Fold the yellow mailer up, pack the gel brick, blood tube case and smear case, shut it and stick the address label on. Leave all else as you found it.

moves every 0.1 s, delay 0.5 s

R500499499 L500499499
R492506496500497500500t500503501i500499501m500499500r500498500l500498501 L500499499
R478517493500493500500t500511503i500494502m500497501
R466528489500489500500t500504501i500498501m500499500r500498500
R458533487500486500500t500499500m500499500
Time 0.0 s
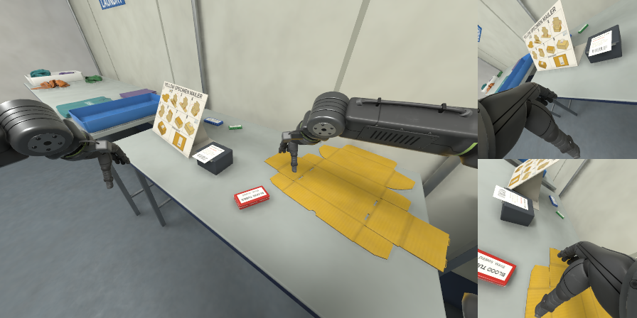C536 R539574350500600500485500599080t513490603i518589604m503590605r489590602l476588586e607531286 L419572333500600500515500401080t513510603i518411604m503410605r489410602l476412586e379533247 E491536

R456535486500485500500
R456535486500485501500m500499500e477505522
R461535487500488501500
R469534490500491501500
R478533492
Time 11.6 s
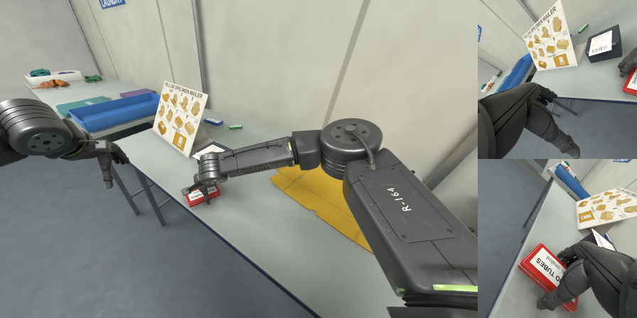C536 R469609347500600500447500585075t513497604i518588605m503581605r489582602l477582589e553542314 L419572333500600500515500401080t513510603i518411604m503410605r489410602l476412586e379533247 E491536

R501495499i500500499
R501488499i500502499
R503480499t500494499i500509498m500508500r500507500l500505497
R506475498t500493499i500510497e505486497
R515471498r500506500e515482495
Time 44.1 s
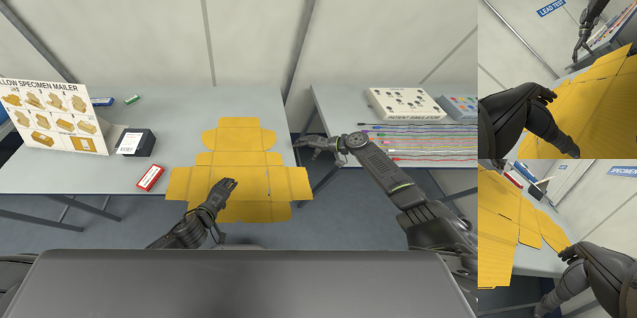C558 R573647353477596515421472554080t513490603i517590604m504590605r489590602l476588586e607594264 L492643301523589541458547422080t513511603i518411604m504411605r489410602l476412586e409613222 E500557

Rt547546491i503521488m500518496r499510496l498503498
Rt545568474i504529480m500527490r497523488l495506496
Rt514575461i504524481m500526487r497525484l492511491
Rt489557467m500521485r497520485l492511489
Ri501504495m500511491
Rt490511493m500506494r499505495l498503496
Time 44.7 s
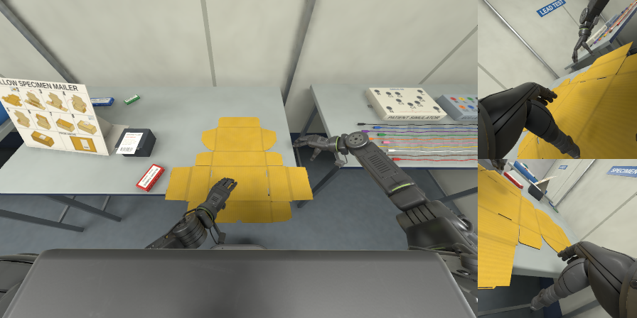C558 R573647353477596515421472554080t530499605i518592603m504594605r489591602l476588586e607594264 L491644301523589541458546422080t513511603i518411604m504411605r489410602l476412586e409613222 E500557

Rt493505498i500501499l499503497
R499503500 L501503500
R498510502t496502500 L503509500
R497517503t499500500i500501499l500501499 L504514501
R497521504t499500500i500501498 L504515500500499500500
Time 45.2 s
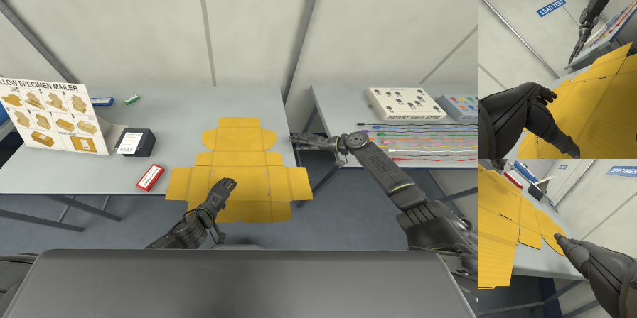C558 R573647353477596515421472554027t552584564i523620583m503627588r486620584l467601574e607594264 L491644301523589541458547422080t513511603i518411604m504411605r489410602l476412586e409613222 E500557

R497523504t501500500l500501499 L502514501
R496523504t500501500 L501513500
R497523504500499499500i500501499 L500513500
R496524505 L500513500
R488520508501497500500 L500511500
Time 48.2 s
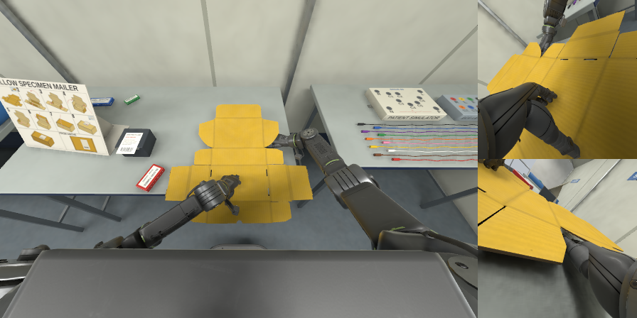C558 R540664368472595512413469538025t547587562i522621581m503629586r485622582l466604570e573598290 L495652307499600498453498412080t513511603i518411604m503410604r489410602l476412586e420618248 E500557

R501463466497496494500
R501468461497495494500 Lm502501503
R501473457497495494500
R500479455497495494500
R500485453498495495500t502500498e532489476
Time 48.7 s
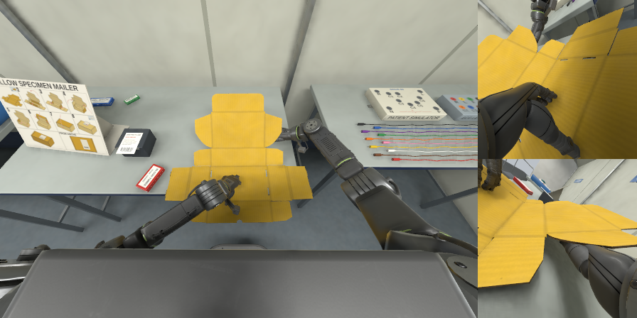C558 R540651366476597510411474537025t547587563i522621581m503629586r485622582l466604570e583597286 L495653307499600497453497412080t513511603i518411604m502410604r489410602l476412586e421619249 E500557

R501492452498496495500 Lm502501502
R501498453498496496500t504499499
R501504456498497497500 Lm503501502
R500507461t506498500
R500510466 Lm503502501
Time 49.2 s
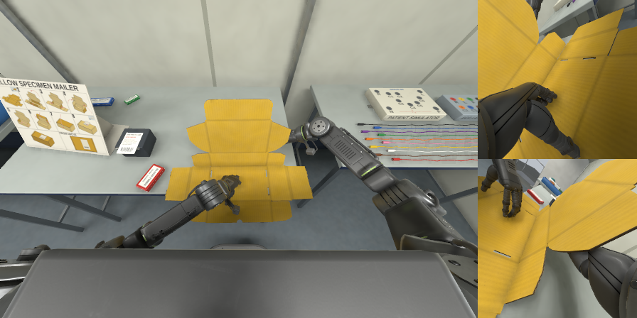C558 R541640351485599505407484532024t544588563i522621581m503629586r485622582l466604570e598594277 L495653307499600497453497412080t513511603i518411604m503410605r489410602l476412586e421619249 E500557

R500510474t506498500
R500507484
Rt505498500
hold
hold
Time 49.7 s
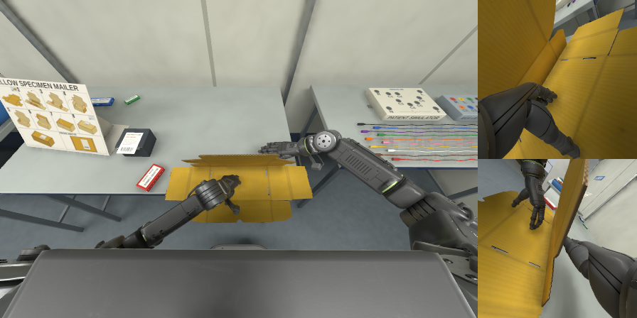C558 R542640334489599503405489529024t545588562i522621581m503629586r485622582l466604570e608591268 L495653308499600498453497412080t513511603i518411604m503410606r489410602l476412586e421619249 E500557

hold
Rt504498501
Lm503502502
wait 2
R501496510
R502489529
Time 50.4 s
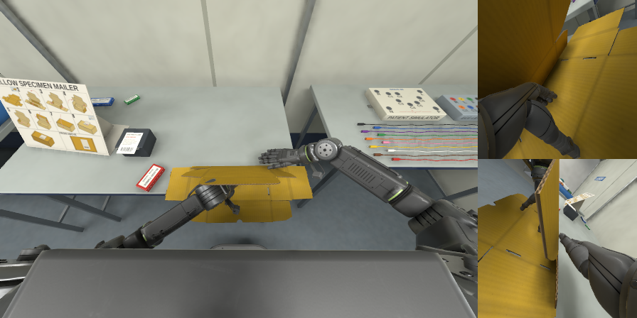C558 R542642328489599502405489529025t547588562i522621581m503629586r485622582l466604570e611591263 L495653308499600497453497412080t513511603i518411604m503410605r489410602l476412586e421619249 E500557

R507486547501501501500t503498501
R513490558502502504500
R522498559502504506500t501499501 Lm503503501
R532506554503505507500t500500501
R545508539503508505500
R557506519502511502500
R567502502501513500500t499501499
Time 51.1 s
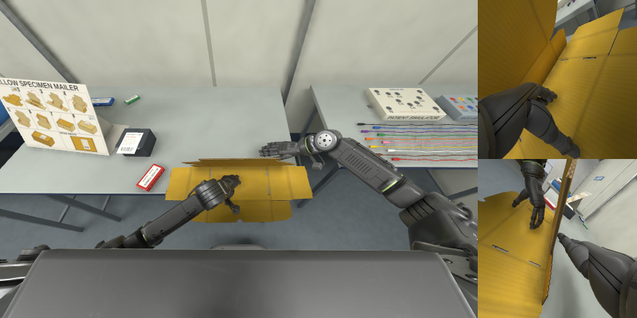C558 R543640338489599503405488529026t549586563i522621581m503629586r485622582l466604570e608591268 L495653308499600498454497412080t513511603i518411604m503410605r489410602l476412586e421619249 E500557

R573500492500514498500t499501499
R562500491500512498500t498501499e524487478 Lm503503502
R540500493
R518499497
hold
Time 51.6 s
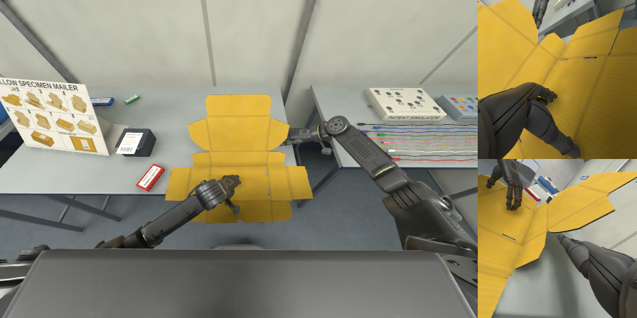C558 R558641354482598506409481538026t549586563i522621581m503629586r485622582l466604570e603592274 L495653307499600497453497412080t513511603i518411604m504410605r489410602l476412586e421619249 E500557

hold
hold
Ri500499501 Lm501504502
Rt509494504i499495505m500498502
Rt519473517i498486513m500489509r501496504l500499501 Lm501504503
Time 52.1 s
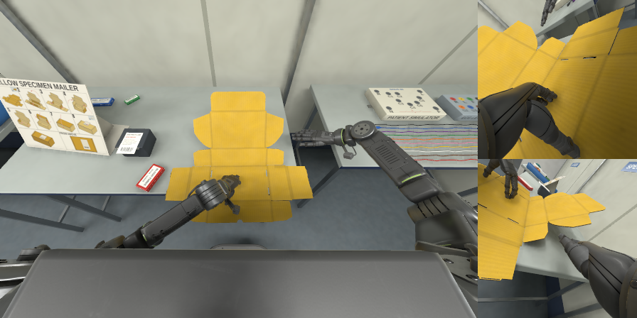C558 R577641352484598508414482549025t547587562i522621581m503629586r485622582l466604570e610588267 L495653308499600497453497412080t513511603i518411604m504410605r489410602l476412586e420619249 E500557

Rt512447532i496477517m500479515r502486512l503494507
Rt483428538i497478514m500469515r503480515l506490511 Lm501505502
Rt451426525i498484508m500472510r503479513l508489511 Lm501505502
Rt453451511r502485508l507489509
Rt470473499r501488505 Lm500505502
Rt488490497
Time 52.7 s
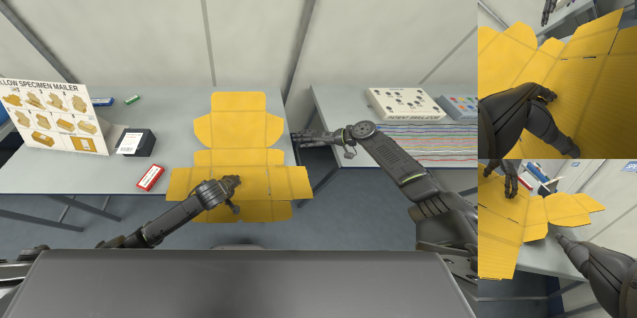C558 R577641352485598508414482549027t556580567i521614589m503625589r485621583l466604571e610588267 L495653308499600497453497412080t513511603i518411604m504409605r489410602l476412586e420619249 E500557

R499500499499501500500l501499501 L498506498
R495501499494503498500 L498500499
R490502499487506496500t500499500 L498494500497501501500
R486502500482508495500 L497489504498504501500
R484502500480509494500 L497486509499509500500m499506501
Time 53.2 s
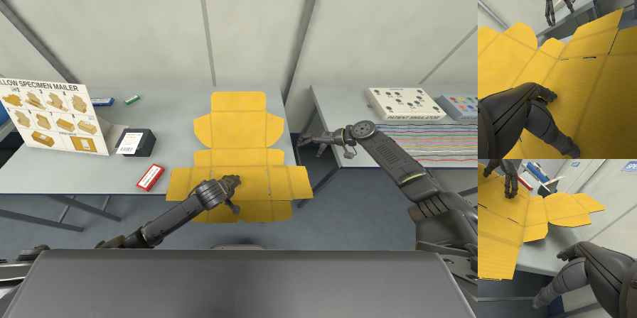C558 R577641352485598508414482549080t517494604i518586605m504591605r489595601l475589585e610588267 L495653308499600497453497412080t513511603i518411604m504410605r489410602l476412586e420619249 E500557

R484502499480509494500 L495486515500516499500m499499499
R483502498480509494500 L495487520501521499500m499496498
R484503498480509494500 L494489523501524499500
R483504499480509494500 L494490524502525498500
R481507499483508495500 L494495522502526497500
